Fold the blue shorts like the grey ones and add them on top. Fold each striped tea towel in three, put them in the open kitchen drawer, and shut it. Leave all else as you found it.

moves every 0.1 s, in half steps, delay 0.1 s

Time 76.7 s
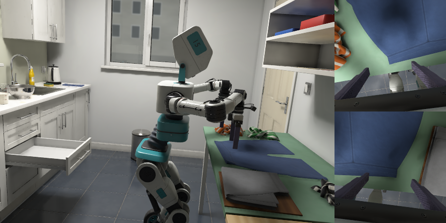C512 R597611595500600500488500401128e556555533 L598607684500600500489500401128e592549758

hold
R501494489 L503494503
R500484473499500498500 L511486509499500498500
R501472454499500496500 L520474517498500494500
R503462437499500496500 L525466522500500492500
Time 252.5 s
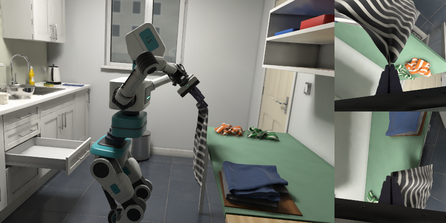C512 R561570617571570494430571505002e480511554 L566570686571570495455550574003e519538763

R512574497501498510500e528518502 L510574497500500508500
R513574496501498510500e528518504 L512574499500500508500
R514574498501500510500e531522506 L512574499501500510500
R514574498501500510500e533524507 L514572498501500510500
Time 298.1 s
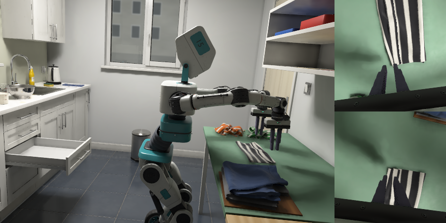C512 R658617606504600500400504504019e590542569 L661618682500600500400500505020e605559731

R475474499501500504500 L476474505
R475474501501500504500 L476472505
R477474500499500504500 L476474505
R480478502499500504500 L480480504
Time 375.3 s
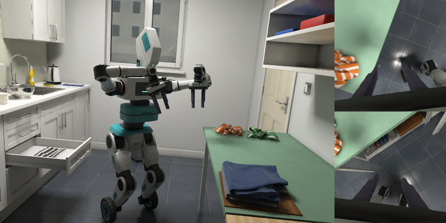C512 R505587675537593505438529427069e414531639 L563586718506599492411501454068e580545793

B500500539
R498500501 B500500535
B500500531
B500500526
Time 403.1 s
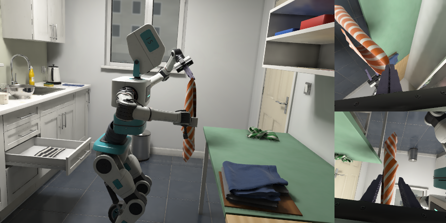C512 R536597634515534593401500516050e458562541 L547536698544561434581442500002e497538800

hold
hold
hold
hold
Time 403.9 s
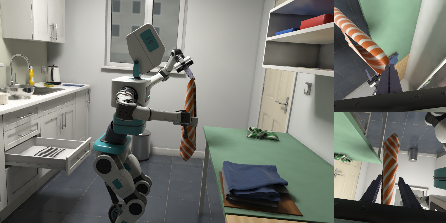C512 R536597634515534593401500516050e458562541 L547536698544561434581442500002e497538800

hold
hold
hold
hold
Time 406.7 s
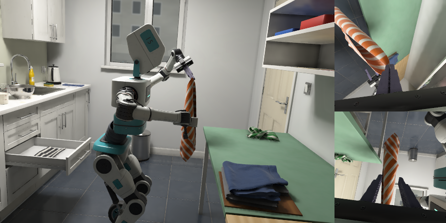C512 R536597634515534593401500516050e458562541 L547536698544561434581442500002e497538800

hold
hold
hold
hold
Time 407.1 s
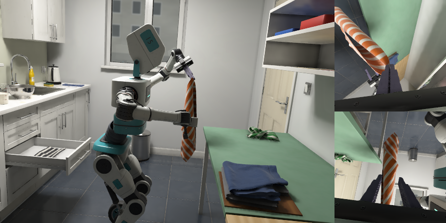C512 R536597634515534593401500516050e458562541 L547536698544561434581442500002e497538800

hold
hold
hold
hold
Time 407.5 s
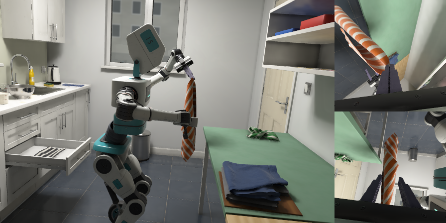C512 R536597634515534593401500516050e458562541 L547536698544561434581442500002e497538800

hold
hold
hold
hold
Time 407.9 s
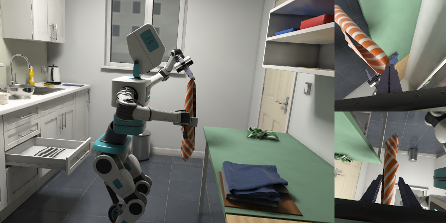C512 R536597634515534593401500516050e458562541 L547536698544561434581442500002e497538800

hold
hold
hold
hold
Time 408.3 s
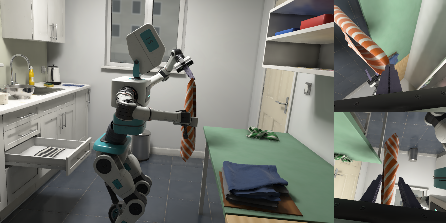C512 R536597634515534593401500516050e458562541 L547536698544561434581442500002e497538800

hold
hold
hold
hold
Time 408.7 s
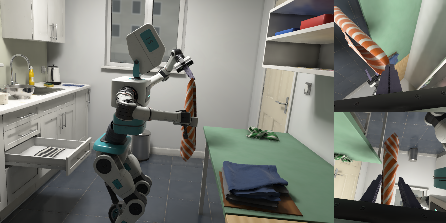C512 R536597634515534593401500516050e458562541 L547536698544561434581442500002e497538800

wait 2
R502502499 L500502500506506498500
R502506499500498500500 L498506501512512497500
R504510501 L498508499517518493500
R506512500500498500500 L498510499521522492500
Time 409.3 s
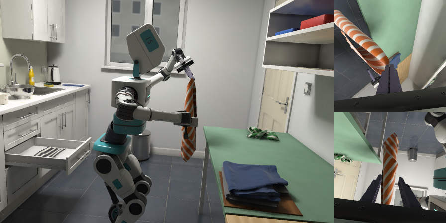C512 R537598634514534593401500515050e459562541 L547537698540565436579440489002e499538798

R506512500500498500500 L498512499524522491500
R504514499500498500500 L498512501524522491500
R504514499500498500500 L498510501525524493500
R506512500500498500500 L498510501523524493500
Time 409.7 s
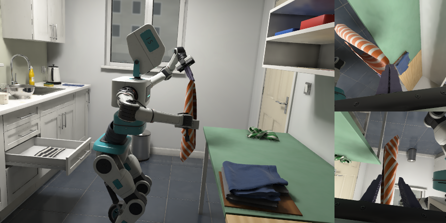C512 R538601634513534593401500513050e462563542 L546539698534574442571439464002e503535793

R506512500500496500500 L498510501523522491500
R504512501 L498510501523522491500
R506512498500498500500 L498510501523524491500
R506512498500498500500 L498512501523526491500
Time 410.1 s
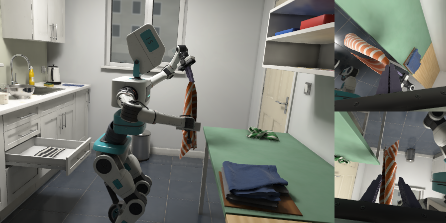C512 R539604634510534593401500511050e464564542 L546541698529581450559443443002e507532788

R504512501500498500500 L496512501521526492500
R504510501500498500500 L496512499517528495500
R504510499500498500500 L496512499515530496500
R504510499500498500500 L496512499517530495500
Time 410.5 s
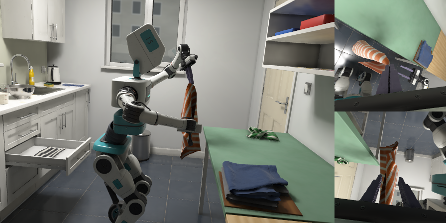C512 R540606634509534594400500510050e467565543 L545544698523587456542450424002e510531784

R504510501500498500500 L494512500517528495500e510490483
R504510501500498500500 L493512498517528495500e508490483
R506510498 L494512500517530495500
R506510498500498500500 L496512499515530496500
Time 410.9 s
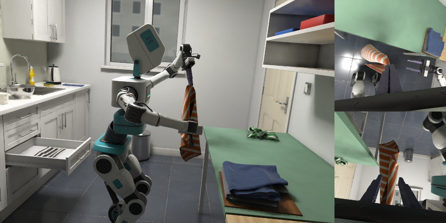C512 R541608634508534594400500508050e469566544 L544547698517591463522460411002e512530780

R504510499 L496512501515528496500
R504510501500498500500 L496512501517528495500
R504510499500498500500 L496512499517530495500e503486482
R504510499498498501500 L498512499517530495500e496478487
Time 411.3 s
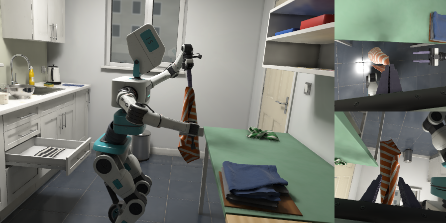C512 R542610634506534594400500506050e471566544 L543550698513595471500471404002e514528776

R504510501498498501500 L496510499515530496500e500484485
R504510501500498500500 L496510499513530496500e501486487
R504510499500498500500 L496510499512530497500e497484488
R504510499500498500500 L496510499512532499500e495480489
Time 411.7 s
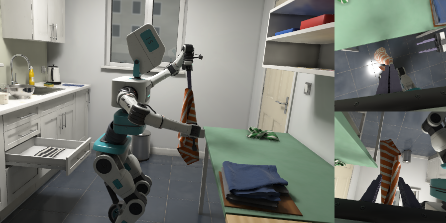C512 R543613633504534594400500505050e473567545 L542552698510597479478482404002e514524773

R504510501 L496510499514532498500e494480487
R504510501500498500500 L498510499513532496500e498484486
R504510499500498500500 L496510499512532497500e498486486
R506510498500498500500 L496510499512530499500e496482485
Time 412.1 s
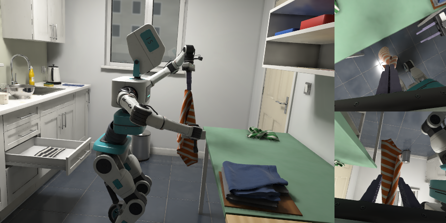C512 R544615633503534594400500503050e475568546 L541554698507599486454491411002e513521770

R504510501 L496510499512530499500e494480485
R504510501499498498500 L498508499514532498500e493480483
R504510499499496498500 L498508499513532496500e497486484
R504510499 L498508499512532497500e497486484
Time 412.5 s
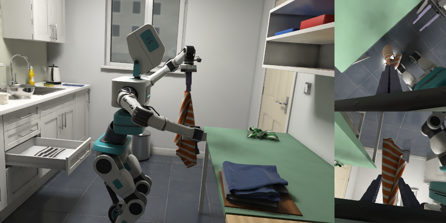C512 R545617633501534594400500501050e477569547 L541556697507600495435500424002e512517767

R506510498 L498510499512532499500e496484485
R504512501500498500500 L496508499511532501500e497488484
R504512501 L498506499509532502500e497488484
R504512499500498500500 L500504500509532504500e496488485
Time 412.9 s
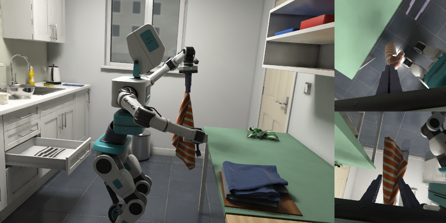C512 R546620633500534594400500500050e479570548 L540558697506600501418506443002e512514763

R504510499500498500500 L498504499509532504500
R506510500500498500500 L497504497509532504500e499490484
R506510500500498500500 L498504499509532504500e493484483
R504510499500498500500 L498504499509532504500
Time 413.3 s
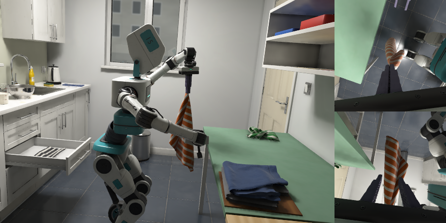C512 R547622633498534594400500498050e481571549 L540559697504600507407506464002e511511760

R504512499500498500500 L499504498509532504500e497490484
R506512500500498500500 L499504498509532504500e491484484
R504510499500498500500 L498504499509532504500
R504510499500498500500 L498504499507532504500e496492487
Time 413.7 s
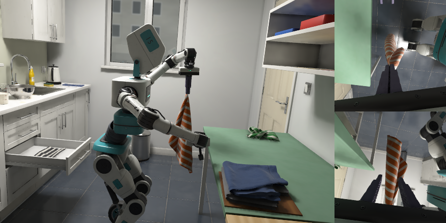C512 R548624633497534594400500497050e483573551 L539560697504599514401505488002e511510756

R504508501498498501500 L500504500507528502500e490484488
R502506501 L500502500504520501500
L500500500502510501500
hold
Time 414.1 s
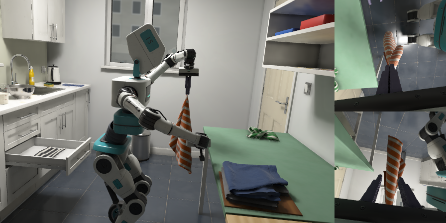C512 R549626633496534594400500496050e485573552 L539561697504599517400504504002e510508754

hold
hold
hold
hold
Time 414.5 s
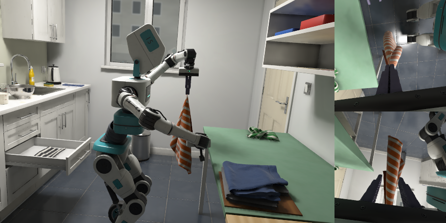C512 R549626633496535594400500496050e485573552 L539560696504599517400503504002e510508754

hold
hold
hold
hold
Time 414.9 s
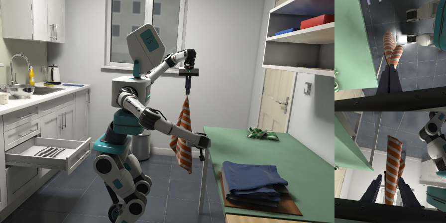C512 R549626633496535594400500496050e485573552 L539561696504599517400503504002e510508754

hold
hold
hold
hold
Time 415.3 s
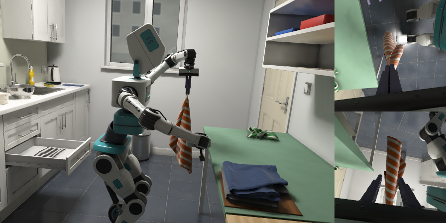C512 R549626633496535594400500496050e484573552 L539561696504599517400503504002e510508754

hold
hold
hold
hold
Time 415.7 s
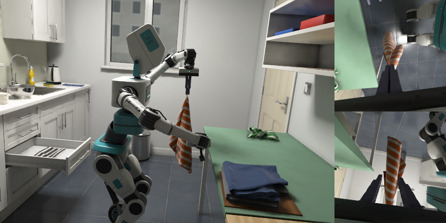C512 R549626633496535594400500496050e484573552 L539561696504599517400503504002e510508754

hold
hold
hold
hold
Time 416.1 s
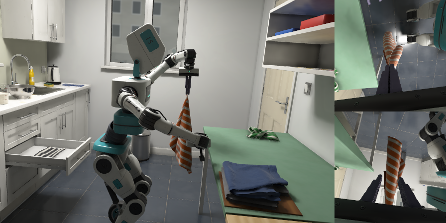C512 R549626633496535594400500496050e484573552 L539561696504599517400503504002e510508754

hold
hold
hold
hold
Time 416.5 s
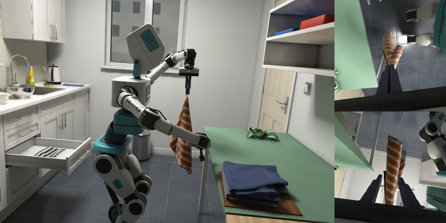C512 R549626633496535594400500496050e485573552 L539561696504599517400503504002e510508754

hold
hold
hold
hold
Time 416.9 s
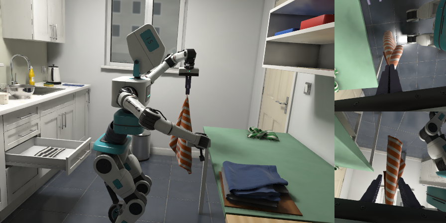C512 R549626633496535594400500496050e485573552 L539561696504599517400503504002e510508754

hold
hold
hold
hold
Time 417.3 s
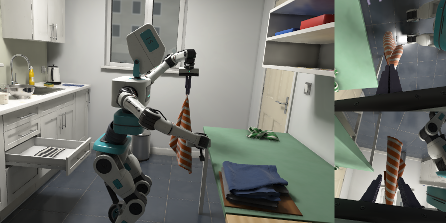C512 R549626633496535594400500496050e485573552 L539561696504599517400503504002e510508754

hold
hold
R502500508500498500500 L500498500500508500500
R505498517 L498496501500514500500
R506496529500496500500 L496496501500520500500
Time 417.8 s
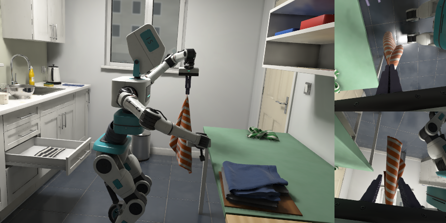C512 R549625635495535594400500495050e486573552 L539560696505599516400504509002e510508754

R506496536500496500497 L496494501500524500500e495496504
R509496537500496500500 L498492501500526500500e487488504
R507494538500496500500 L498490499500526500500e482484503
R507494538500496500500 L496492499500526500500e487490506
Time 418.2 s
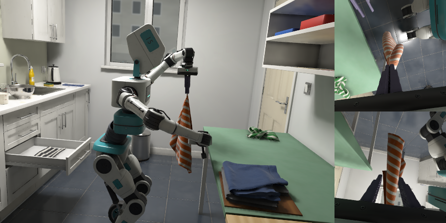C512 R551624643492534594400500491047e490574555 L538559696508599515404503528002e507506755

R507496538500496500500 L496492501500526500500
R509496537500496500500 L498492501500526500500
R509496537500496500497e526494519 L498492501500526500500
R507496538502496499500 L496492501500526500500
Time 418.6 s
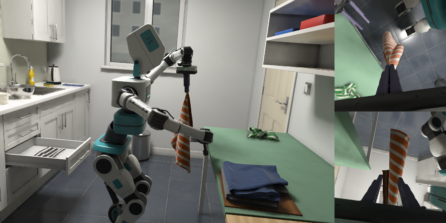C512 R552623651489534593401500488044e496574559 L538557697511598513411504546002e507507757

R507494538500496500500 L496492501500526500500
R508494535500496500500 L496494501500526500500
R509494537500496500500 L496494499500526500500
R507496538500496500500 L498492499500526500500e498498509
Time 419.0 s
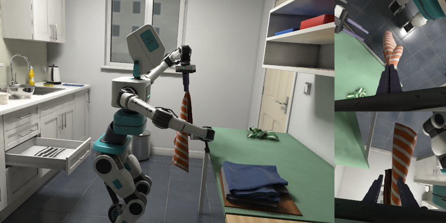C512 R554622659485534593401500485044e501574564 L537555697513598511422504563002e507508759

R509496537500496500497 L498492499500526500500e496496507
R508496535500496500500 L496492501500526500500e490494509
R506496536500496500500 L496492501500526500500e486490508
R506494529499496498500 L496492499500522500500e490492507
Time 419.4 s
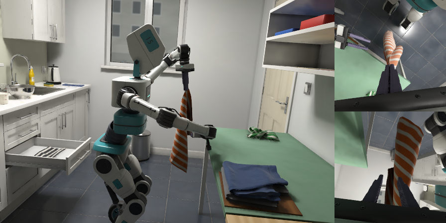C512 R555621667482534592402500481041e505574570 L536554697515599508436504577002e505506761

R504496522 L498494499500516500500e495498506
R501500512 L500498500500508500500
R501500504 L500500500
hold
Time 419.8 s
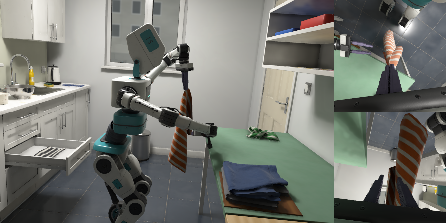C512 R556621670482535592402500480041e507574572 L536553697516598507442504581002e505506762

R500500500
hold
hold
hold
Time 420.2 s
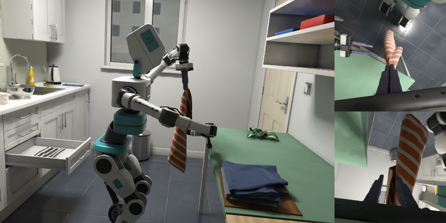C512 R556621670482534592402500480041e507574572 L536553697516598507442504581002e505506762

hold
hold
hold
hold
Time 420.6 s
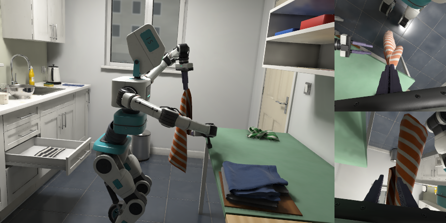C512 R556621670482534592402500480041e507574572 L536553697516598507441504581002e505506762

hold
hold
hold
hold
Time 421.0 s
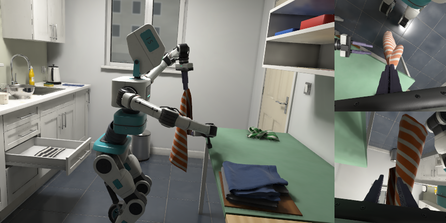C512 R556621670482534592402500480041e507574572 L536553697516598507441504581002e505506762

hold
hold
hold
hold
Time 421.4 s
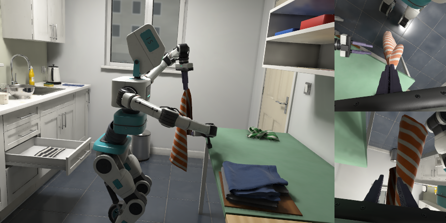C512 R556621670482534592402500480041e507574572 L536553697516598507441504581002e505506762

hold
hold
hold
hold
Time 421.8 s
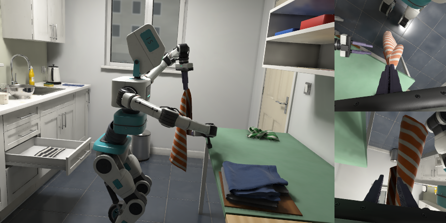C512 R556621670482534592402500480041e507574572 L536553697516598507442504581002e505506762

hold
hold
hold
hold
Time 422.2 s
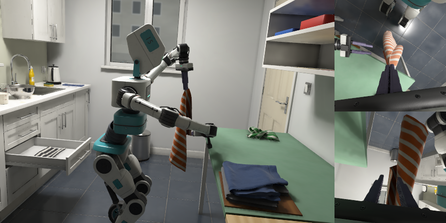C512 R556621670482534592402500480041e507574572 L536553697516598507442504581002e505506762

hold
hold
hold
hold
